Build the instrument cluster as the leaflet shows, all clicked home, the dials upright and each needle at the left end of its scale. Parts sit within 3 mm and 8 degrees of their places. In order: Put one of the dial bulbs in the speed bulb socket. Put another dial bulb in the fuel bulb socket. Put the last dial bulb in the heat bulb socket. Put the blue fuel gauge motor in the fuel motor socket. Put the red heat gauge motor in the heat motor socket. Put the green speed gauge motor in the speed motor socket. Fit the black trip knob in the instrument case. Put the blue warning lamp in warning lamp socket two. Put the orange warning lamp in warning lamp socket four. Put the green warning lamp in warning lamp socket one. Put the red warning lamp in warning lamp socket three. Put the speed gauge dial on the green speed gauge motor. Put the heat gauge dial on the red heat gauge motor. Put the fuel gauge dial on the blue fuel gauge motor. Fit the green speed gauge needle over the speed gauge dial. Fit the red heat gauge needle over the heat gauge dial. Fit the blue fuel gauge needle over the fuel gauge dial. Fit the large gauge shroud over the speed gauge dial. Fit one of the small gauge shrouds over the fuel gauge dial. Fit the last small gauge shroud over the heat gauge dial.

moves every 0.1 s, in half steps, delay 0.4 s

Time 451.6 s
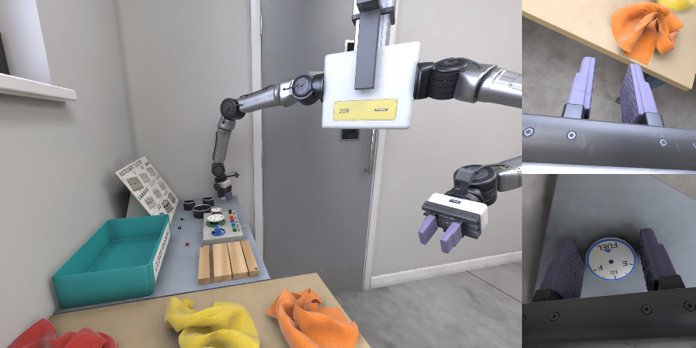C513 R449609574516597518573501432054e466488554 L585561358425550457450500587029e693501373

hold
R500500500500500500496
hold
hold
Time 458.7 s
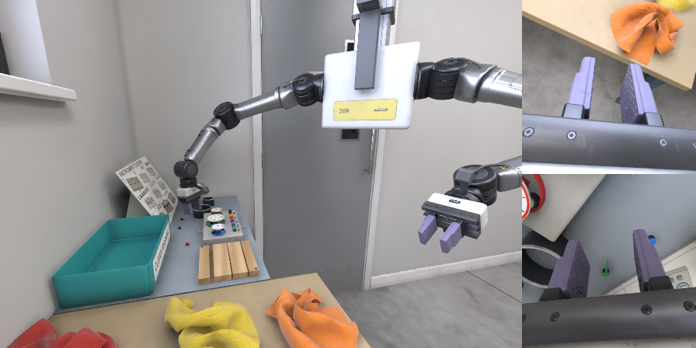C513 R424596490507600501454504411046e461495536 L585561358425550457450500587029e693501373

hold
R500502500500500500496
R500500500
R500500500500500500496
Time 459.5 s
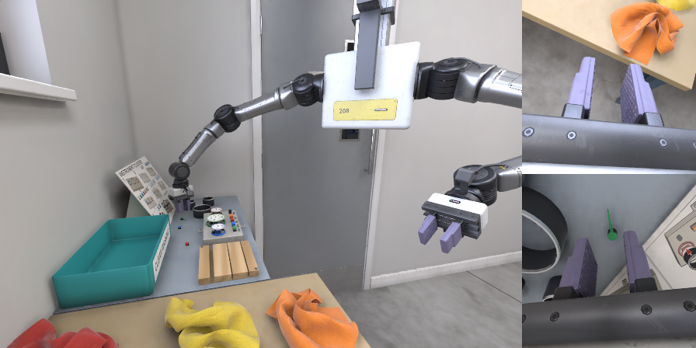C513 R411600502500600500435500424030e462499535 L585561358425550457450500587029e693501373

R481532513
R481544513500502500500
R486544511502502501500
R493534505
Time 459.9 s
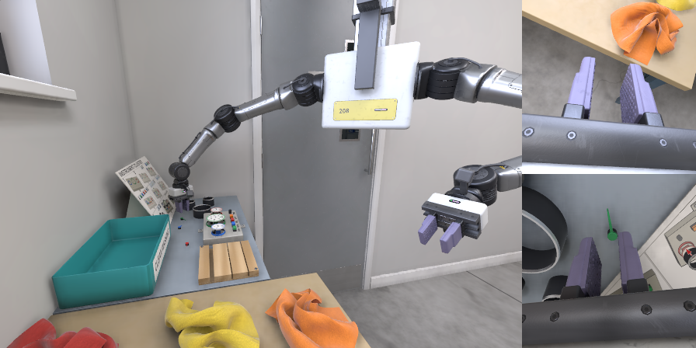C513 R410601502500600500435500424021e462500533 L585561358425550457450500587029e693501373

R497518501500502500479
R499508502
hold
R500500500
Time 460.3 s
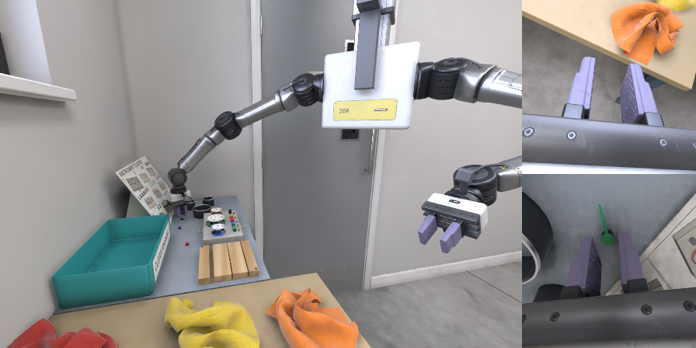C513 R407609505500600500433500425021e464509527 L585561358425550457450500587029e693501373

hold
hold
hold
hold
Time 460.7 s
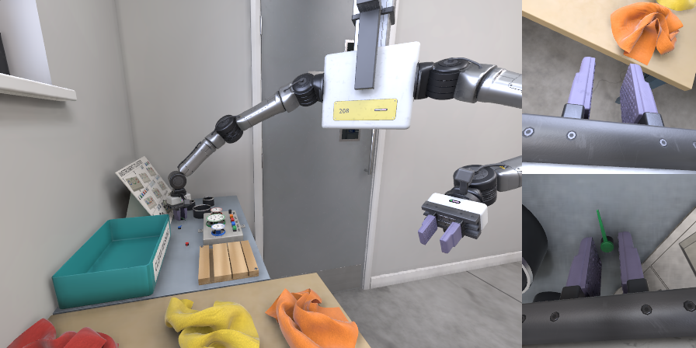C513 R407611505500600500433500426017e464510526 L585561358425550457450500587029e693501373

R500492500
R501482498
R507466495
R522456486
R550452471
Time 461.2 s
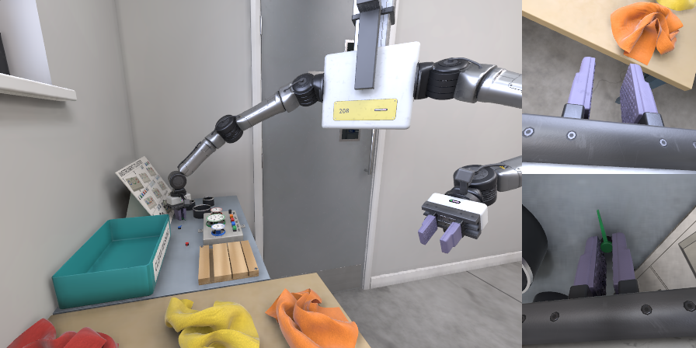C513 R407610505500600500433500426011e464510527 L585561358425550457450500587029e693501373

R577456455
R598460443
R606464438
R609462435
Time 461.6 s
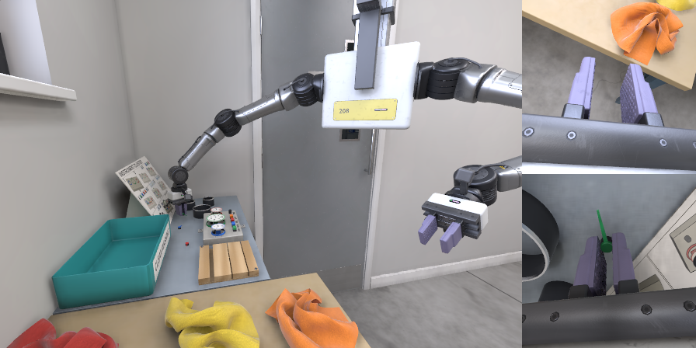C513 R411602502500600500433500426011e462500534 L585561358425550457450500587029e693501373

R607464434
R599470441
R584480450
R556496467
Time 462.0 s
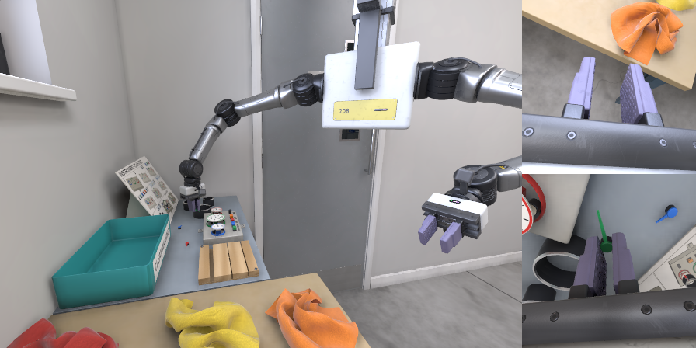C513 R429595492500600500433500426011e461492540 L585561358425550457450500587029e693501373

R529512481500500500500e496508485
R512518493
R504514497
hold
